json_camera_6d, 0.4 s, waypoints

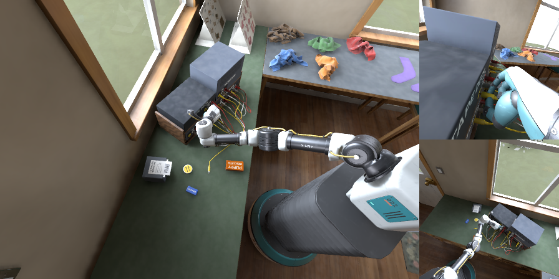R -7 -162 1126, -19 -11 98, 65 -76 4, 0, tips 16 36 106, 18 57 108, 7 45 63, -10 43 57, -22 42 51. Base. Camera 1054, 3 -48 -88
{"arm": {"position": [-0.007, -0.162, 1.126], "rotation": [-0.733, -0.646, -0.216, 0.654, -0.756, 0.041], "gripper": 0.000, "thumb": [0.016, 0.036, 0.106], "index": [0.018, 0.057, 0.108], "middle": [0.007, 0.045, 0.063], "ring": [-0.010, 0.043, 0.057], "little": [-0.022, 0.042, 0.051]}, "base": [0.000, 0.000, 0.000]}

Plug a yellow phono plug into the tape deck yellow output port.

{"arm": {"position": [-0.018, -0.169, 1.127], "rotation": [-0.719, -0.659, -0.222, 0.669, -0.742, 0.038], "gripper": 0.000, "thumb": [0.022, 0.062, 0.086], "index": [0.025, 0.032, 0.087], "middle": [0.007, 0.045, 0.063], "ring": [-0.010, 0.043, 0.056], "little": [-0.021, 0.042, 0.051]}, "base": [0.000, 0.000, 0.000]}
